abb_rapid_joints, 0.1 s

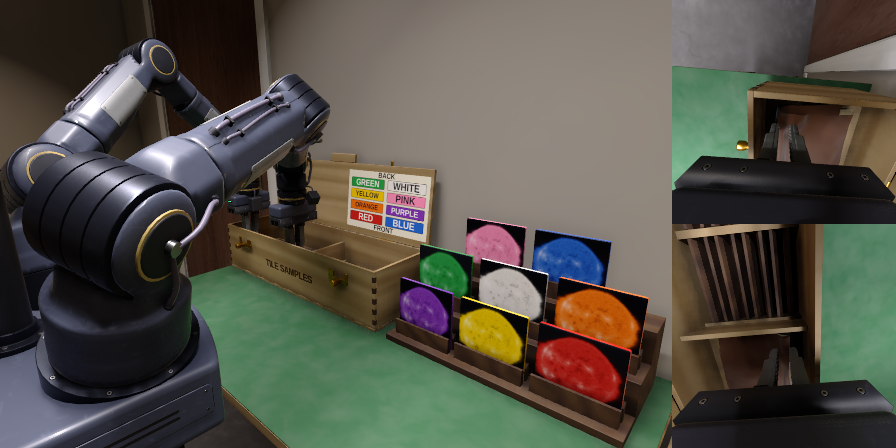R joints -25 81 27 49 -46 72 -35, 535 159 97, 0 0 -100, -100 0 0, 14. L joints 10 46 -12 80 -14 49 -99, 534 360 97, 0 0 -100, 100 0 0, 14. Torso joints 572. Base. Camera -38 -610 412, 66 71 -25, 73 -68 -3
T_ROB_R: MoveAbsJ [-25.1,81.3,26.7,48.6,-46.3,71.5,-34.7], vmax, fine, tool0;
T_ROB_R: g_MoveTo 14.4;
T_ROB_L: MoveAbsJ [10.2,46.2,-11.7,80.2,-14.1,48.8,-99.2], vmax, fine, tool0;
T_ROB_L: g_MoveTo 14.0;
Set_torso [572.1];
Set_base [0.0,0.0,0.0];

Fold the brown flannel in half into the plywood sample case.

T_ROB_R: MoveAbsJ [-25.9,78.0,27.4,49.1,-45.1,74.5,-34.8], vmax, fine, tool0;
T_ROB_L: MoveAbsJ [8.1,42.4,-12.9,80.6,-13.1,52.6,-99.8], vmax, fine, tool0;
Set_base [0.1,0.0,0.0];
